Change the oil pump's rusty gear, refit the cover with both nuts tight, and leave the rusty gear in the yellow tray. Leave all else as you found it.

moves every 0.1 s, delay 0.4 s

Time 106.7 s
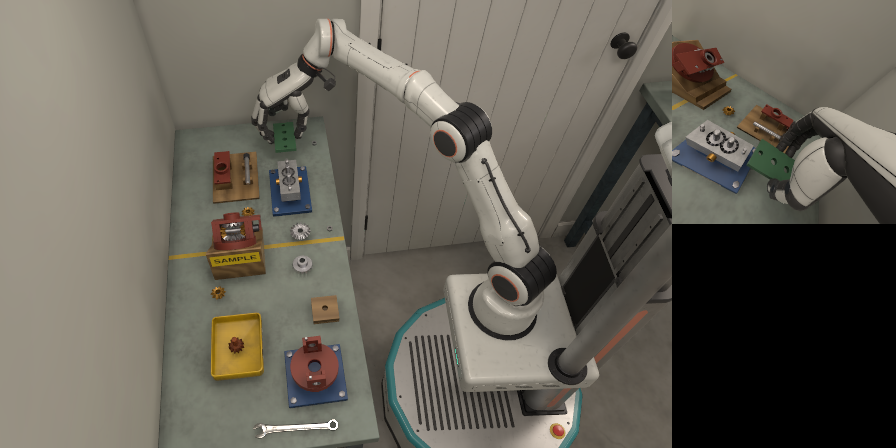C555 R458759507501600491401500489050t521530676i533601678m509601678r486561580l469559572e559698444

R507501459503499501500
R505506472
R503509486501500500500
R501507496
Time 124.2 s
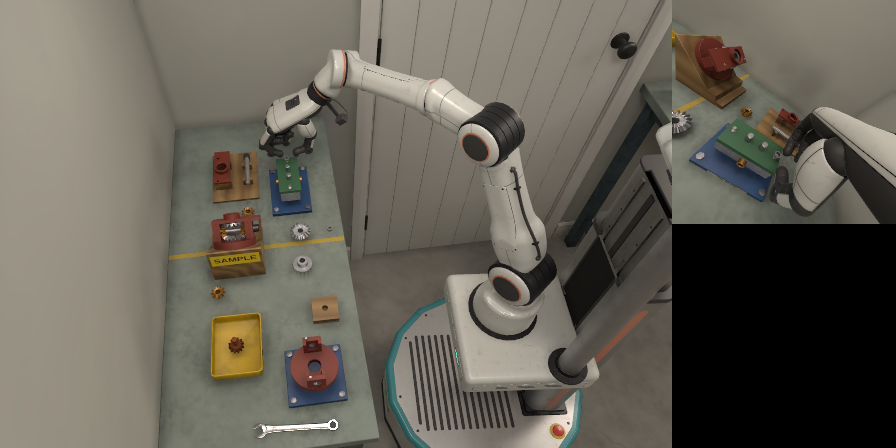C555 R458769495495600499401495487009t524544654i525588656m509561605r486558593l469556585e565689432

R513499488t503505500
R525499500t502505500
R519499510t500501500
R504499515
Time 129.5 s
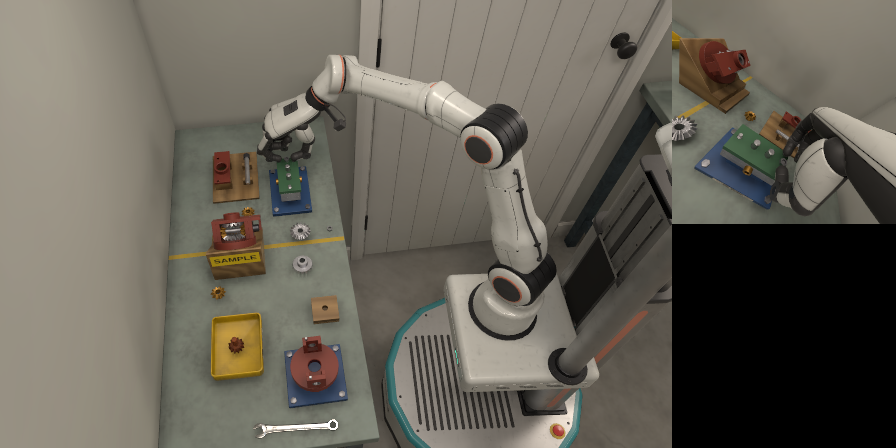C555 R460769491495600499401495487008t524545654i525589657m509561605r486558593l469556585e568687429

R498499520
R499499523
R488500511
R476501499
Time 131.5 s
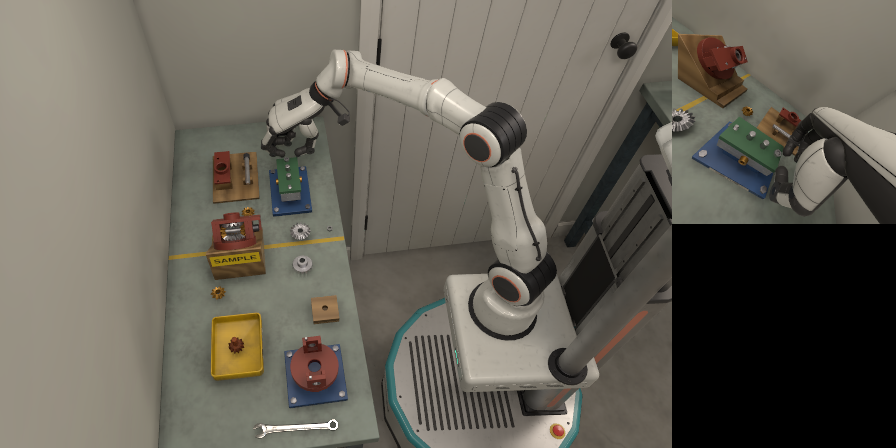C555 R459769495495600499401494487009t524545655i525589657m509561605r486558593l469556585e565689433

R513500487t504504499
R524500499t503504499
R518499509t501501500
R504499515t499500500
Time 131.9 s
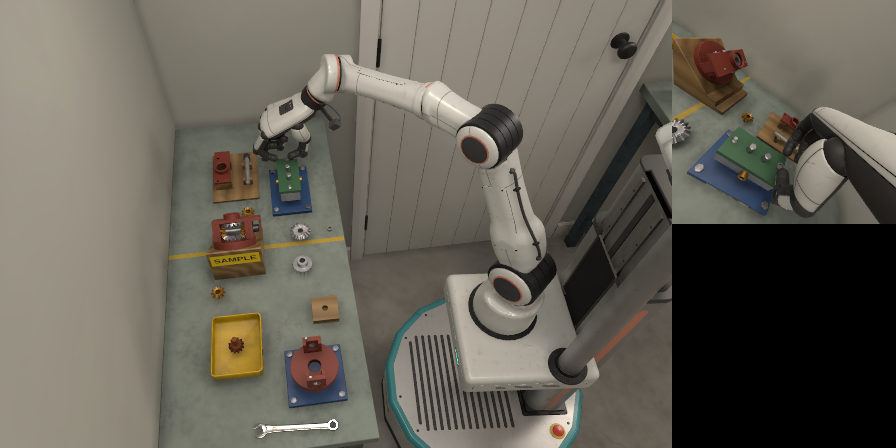C555 R458769489495600499401494487012t522541656i525589657m509561605r486558593l469556585e568687428

R499499520t499499500
R499499523
R488500511
R476501499
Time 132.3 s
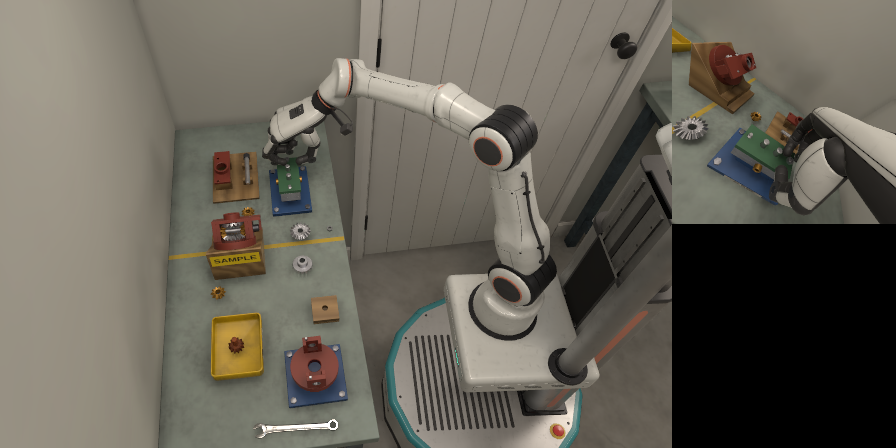C555 R464769488494600498401494487008t526546655i525589657m509561605r486558593l469556585e570685428

R483499489
R497499484
R503498480
R502499480t502502500
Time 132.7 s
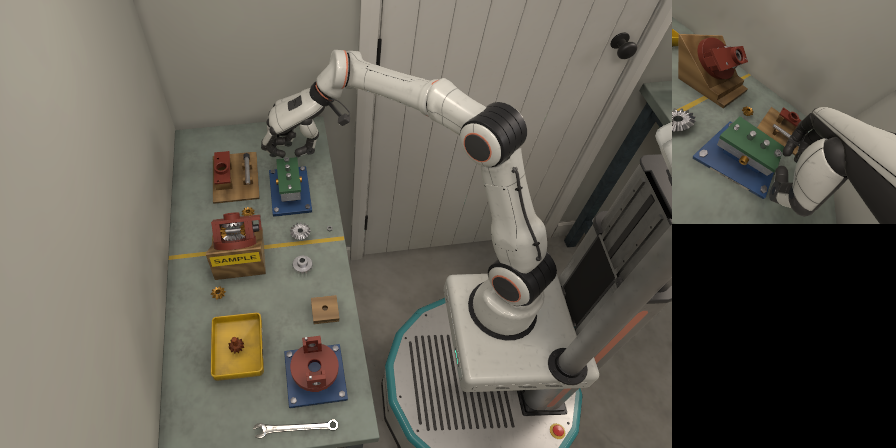C555 R460769495494600499401494487009t525545655i525589657m509561605r486558593l469556585e565689432

R513500487t503504499
R525499499t502504499
R518499509
R503499515t500500501
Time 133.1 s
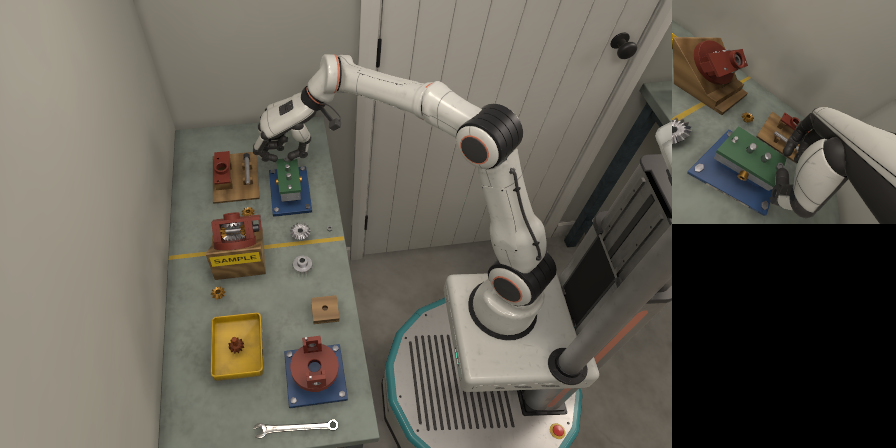C555 R458769489495600499401494487012t523541655i525589657m509561605r486558593l469556585e567687428

R498500520t499499500
R499499524t499499500
R488500512
R476500499
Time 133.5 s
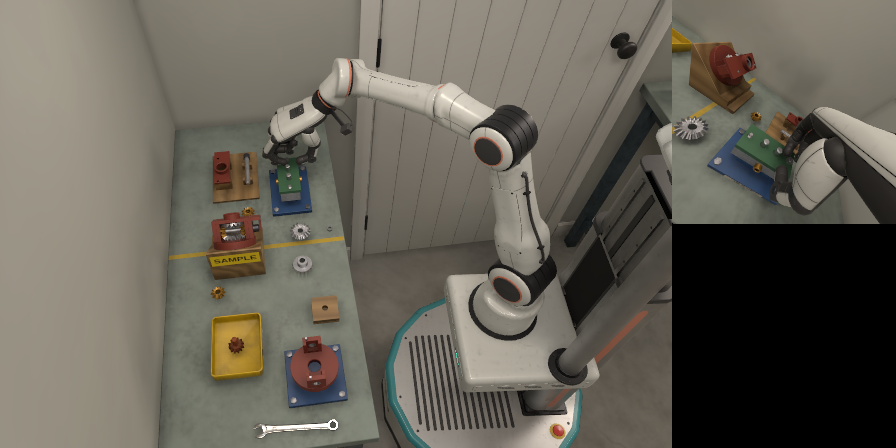C555 R464769488494600498401494487007t525546654i525588656m509561605r486558593l469556585e570685428

R483499489
R498499484
R503498480
R502498479t505500500
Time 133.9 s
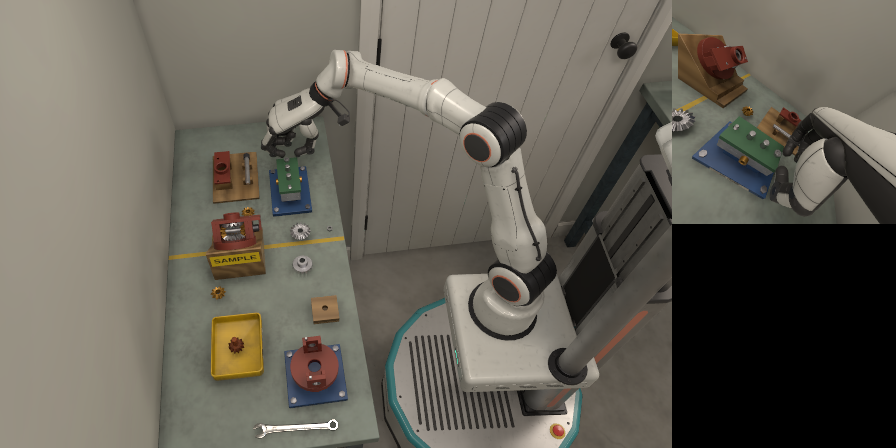C555 R459769495495600499401494487009t524545655i525589657m509561605r486558593l469556585e565689433

R505499492t506503500
R509500508t504505499
R509500511t501502500
Rt499500500
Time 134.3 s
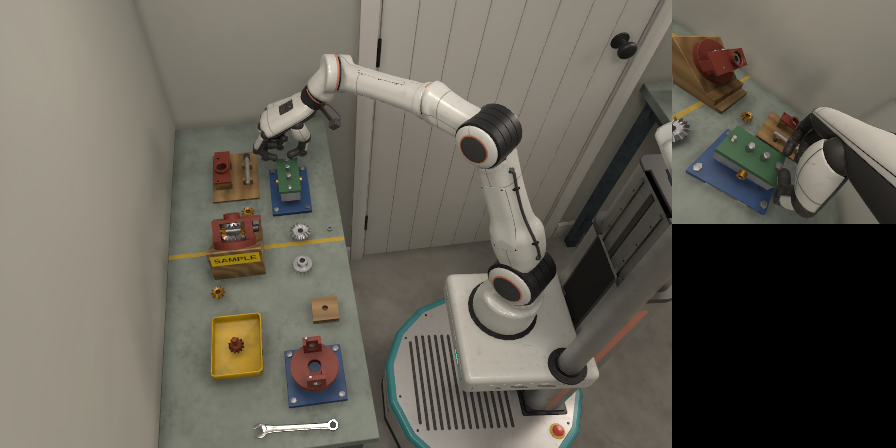C555 R458769490495600499401495487013t521541655i525589657m509561605r486558593l469556585e567687429

hold
hold
R501499499500501500500t499500500
R501499499500502500500
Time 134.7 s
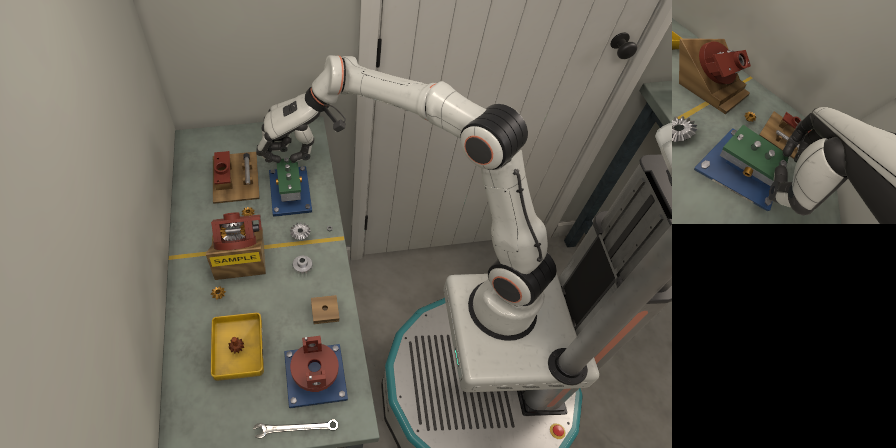C555 R460769491494600499401494487008t526546655i525589657m509561605r486558593l469556585e568687429

Rt499499500
hold
hold
Rt500505500i500495500
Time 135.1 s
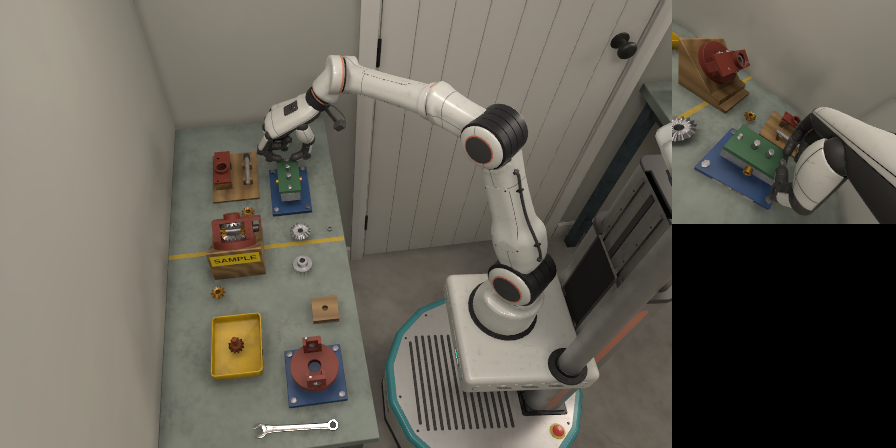C555 R460769491495600499401494489008t524545655i525589657m509561605r486558593l469556585e568687429

hold
Ri501495500
Rt501503500i501494500
Rt500502500
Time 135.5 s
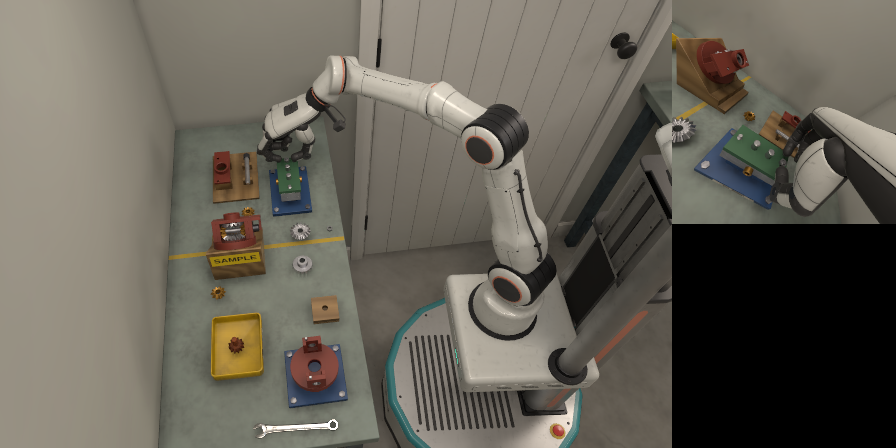C555 R460769491495600499401494489008t524546655i525588657m509561605r486558593l469556585e568687429

Rt500503500i500494500
Rt500504500i500499500
Rt501502498i501496497m500501499
R501500500500504500500t501502498m500501497r500500498l501500498
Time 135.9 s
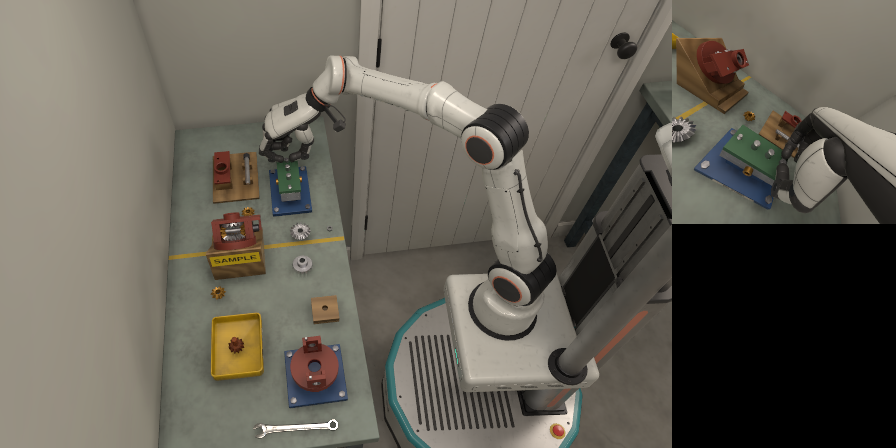C555 R460769491495600499401494489000t524551655i526581657m509561605r486558593l469556585e568687429

R501500500500511500500t501503498i501494498m500500496r500500497l501500497
R501499499500516500500t500504499r500500497
R502499499500518500500t500505498m500500497r500500497l500501497
R502500499501519499500t501506498i501494497m500500497r500501497
R502501499501518499500
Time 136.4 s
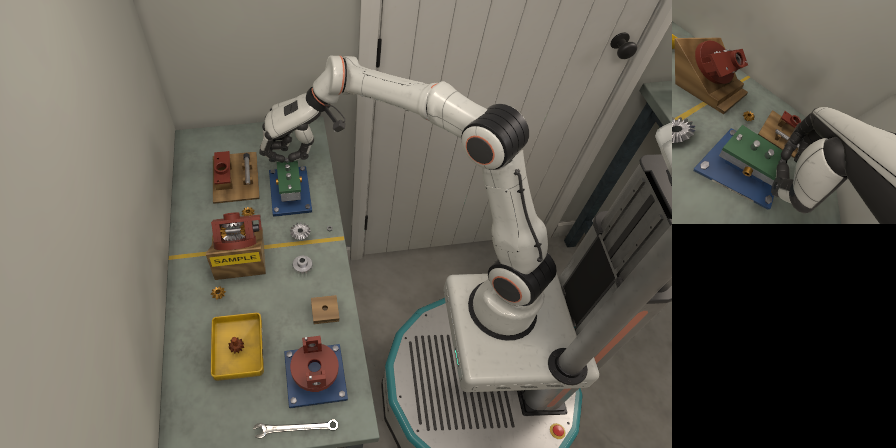C555 R460769491495600499400494494000t525551654i526580656m509562603r486558592l470556583e569686427

R502501499501518500500t501507497i501493496m500500498r500501498l501500498
R502501499500517500500
R502501499500518499500t501508497i501491496m500500498r500500498
R502501499501518499500
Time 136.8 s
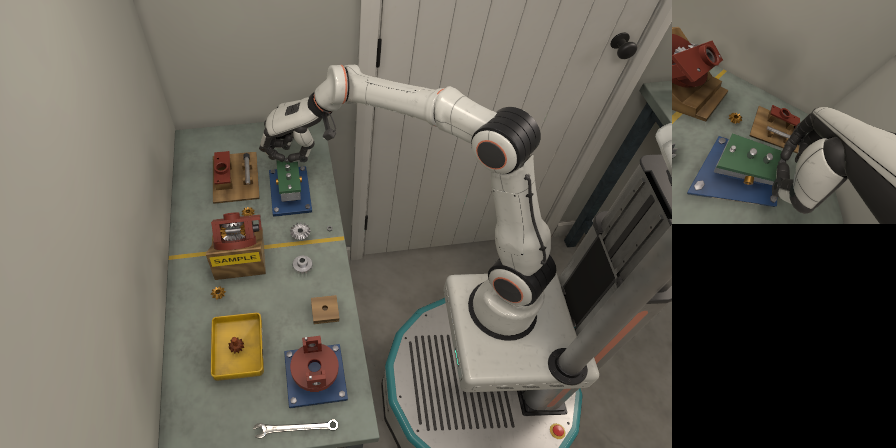C555 R460769491495600501402495521000t524552655i526579657m509562599r486558588l470557580e573683421

R502501499501518500500t501509496i501490495m500500498r499501498l500501499
R502502499500518500500
R502502499500517499500t501510495i502489494m500501498r500501498l500501498
R502502499501518499500
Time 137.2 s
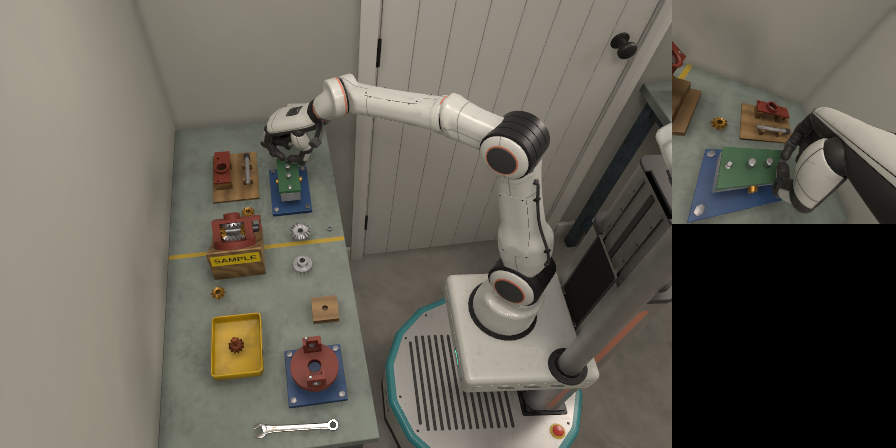C555 R461769491495600502412495546000t524552655i526580657m509562597r486558586l470557578e575681417

R502502499501518499500t502511495i503488493m500500498
R502502499500518499500
R502502499500518499500t502512494i502487492r499501498l500500499
R502502499500518499500
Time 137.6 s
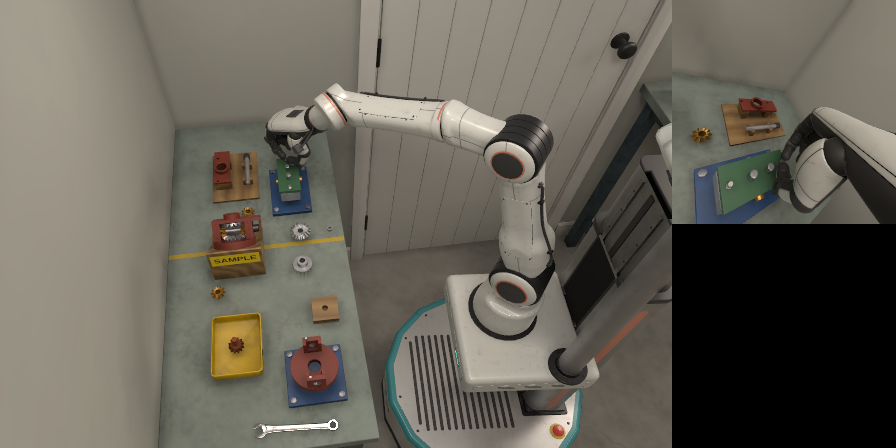C555 R461769491495600503427495568000t524552654i526580657m509563595r486559584l469558576e575681415

R502502499500518499500t502513494i502485492m500501498l500501498
R502502499500518499500t503514494r500500499
R502501499500515499500
Rt505516492i503484491m500500499r500501498l501500499
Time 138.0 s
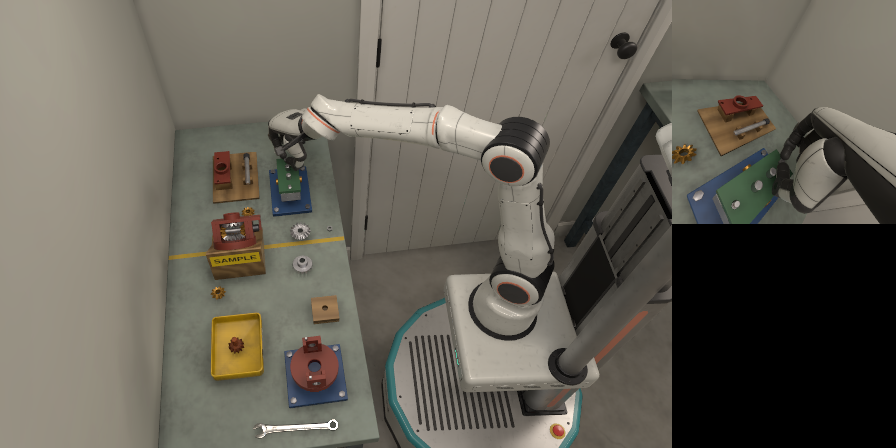C555 R461769491496600504448494585000t524552654i526580657m509562593r486560583l469558575e572681414

hold
Rt506517492i503484491m500501498
hold
Rt503509496i501492496m500500499
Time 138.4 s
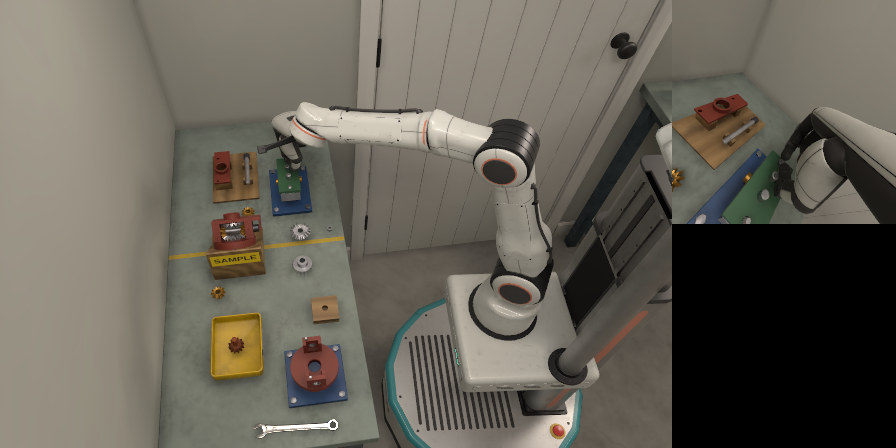C555 R461768491497600505468494594000t521552655i526579657m509563591r486560582l469559574e569682414

Rt500500499i500499500m500499501
Rt500499500i500501500
R500502498500501499500t501498500i500502500
Rt501497500i500503500
Rt501496500i499503500
Rt503491501i499508500m500499506r500499502l500499502
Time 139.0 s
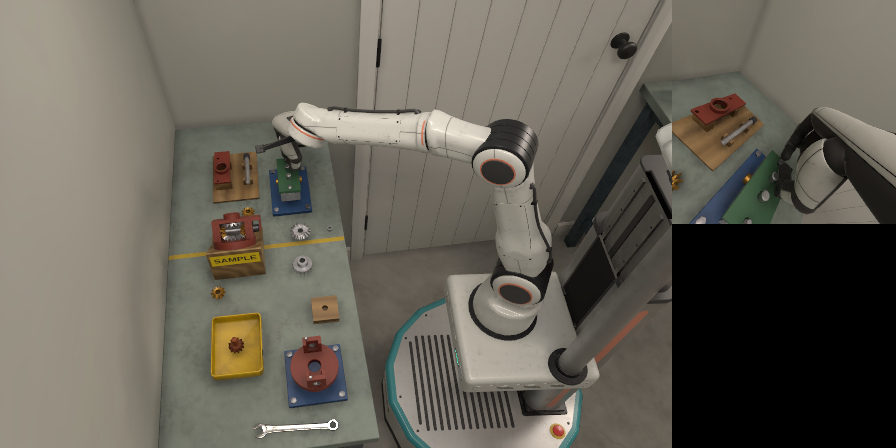C555 R461768491497600505468494595000t520551654i526579657m509563590r486561580l469559573e569682414

Rt504490502m500498510r501495505l501496504
Rt506492502m500499510r500498509l501498507
R500500498t507494501m500500508r500500506l501499505
Ri500499500m500500503r500499504
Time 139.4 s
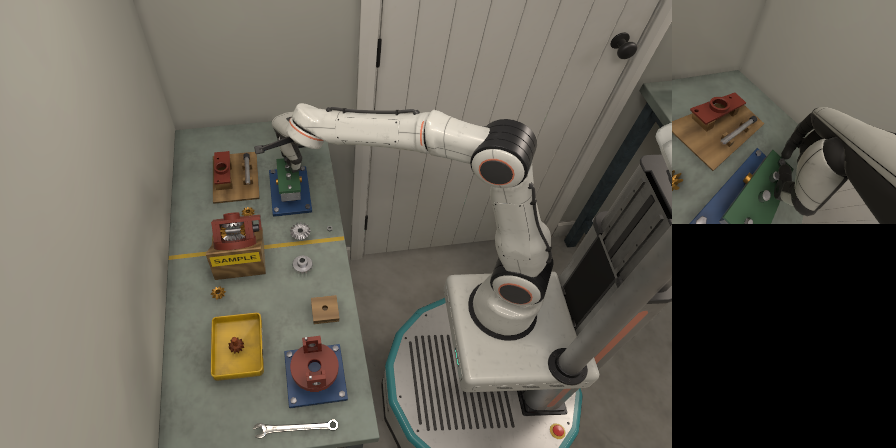C555 R461769491498600505468495595004t520548654i525584657m509563592r486560581l469559574e569683414

Rt507495501m500501503r500500503l500500502
Rr500500503l500500502
R499493495i500500499r500500503l500500502
R500483493l501500502
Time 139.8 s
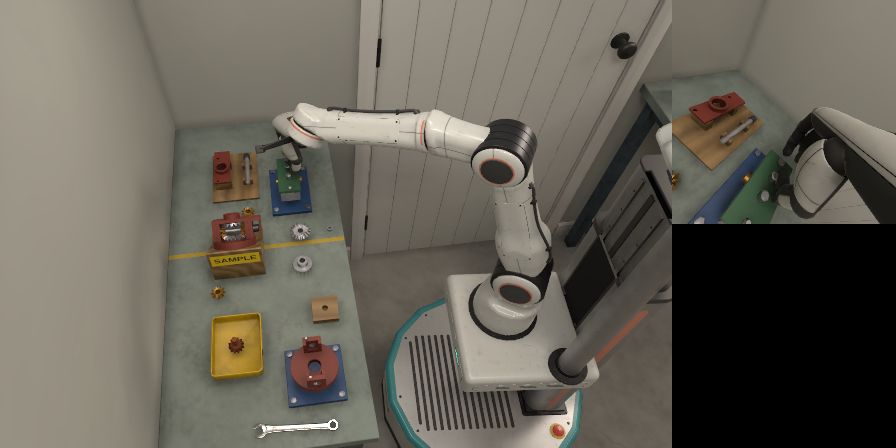C555 R462769492498600505468495595011t522543654i525589657m509561603r486557589l470556580e569683414

R506477484t507496502r500500502l501500502
R517481471t506498501
R526488461500502499500t499503500
R530494459t496505499
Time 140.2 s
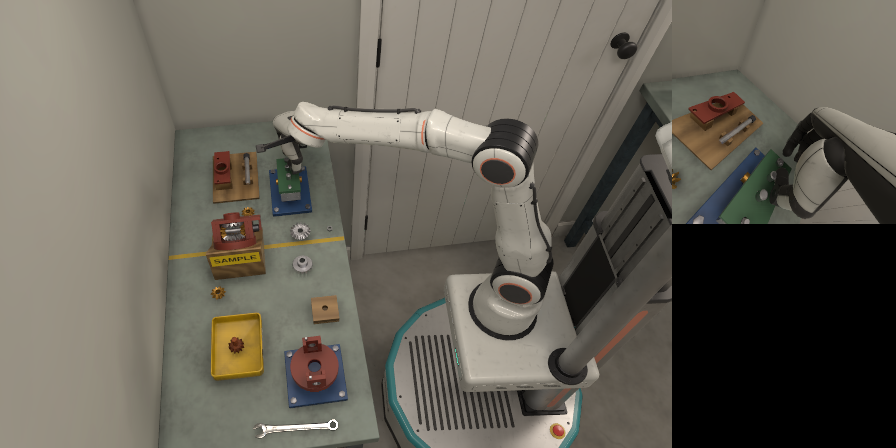C555 R462766491498600505468495595013t524541654i525589656m509562605r486557593l469556583e570682414

R530501459t496505499
R529507460t497503499
R527516462
R524527466
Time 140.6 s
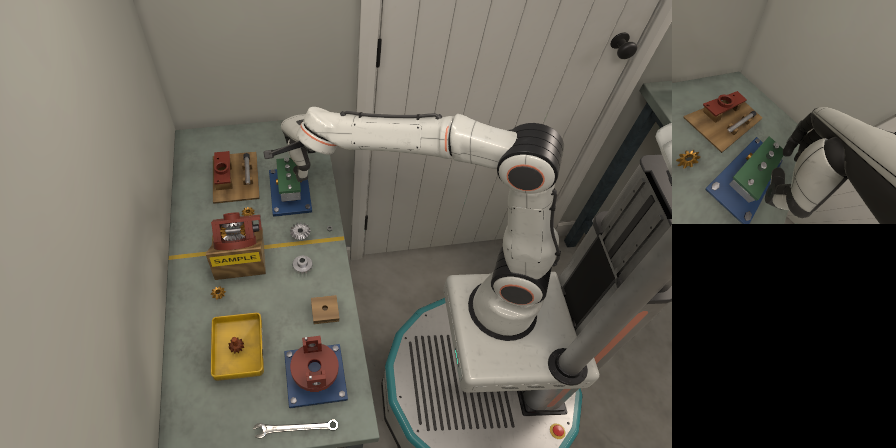C555 R471761476498600506470494595013t527542655i525589656m509562605r486557594l470556584e583678406

R522534469499501499500
R520534472
R518529476
R513521483
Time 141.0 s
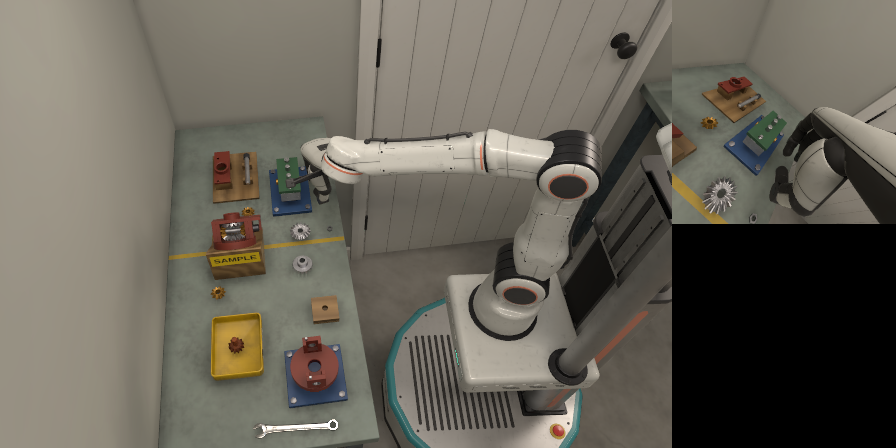C555 R483768459497600506470494595010t524545654i525589656m509562605r486557594l470556584e596677401

R508512490
R503505496
hold
hold
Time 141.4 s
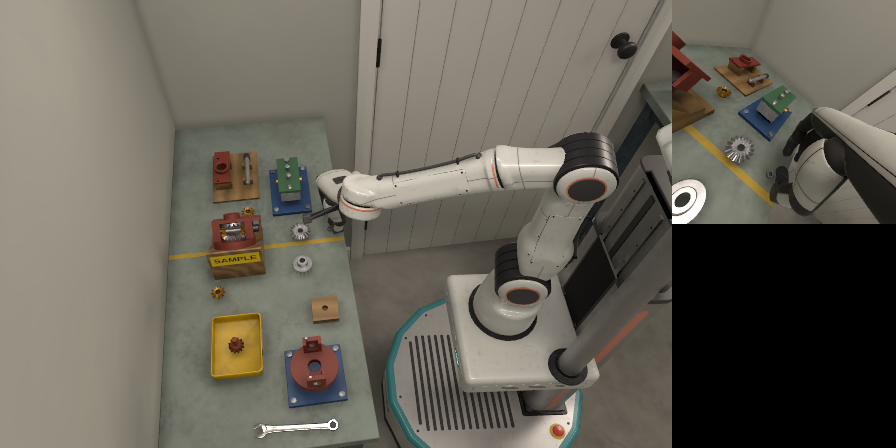C555 R490780449498600506471494595010t524545654i525589656m509562605r486557594l470556584e600677400

hold
hold
hold
R500500501
